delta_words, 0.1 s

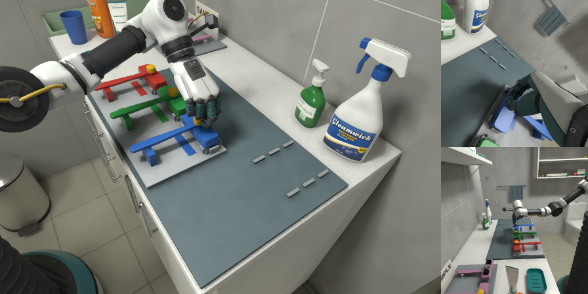R -21 403 487, 0 100 0, 63 -1 -78, 0, tips 24 44 121, 24 58 125, 6 58 125, -10 41 60, -22 40 55. Base. Camera 485, 3 71 70, 100 -4 0

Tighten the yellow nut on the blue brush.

R right 0 tipaway 0 open 8t491489503i500500500m500499499r500499502l500499502 B500500500
